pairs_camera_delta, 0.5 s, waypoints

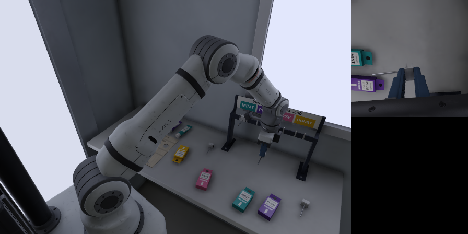R 357 142 912, 3 83 56, 54 -49 69, 14. Base. Camera 1594, -4 -82 -57

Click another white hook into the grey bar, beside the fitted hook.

position x=-17 y=-112 z=-29 rotation rx=+0.0 ry=+0.6 rz=+0.5 grip=-14 | base forward=+0 left=+0 turn_left=+0.0
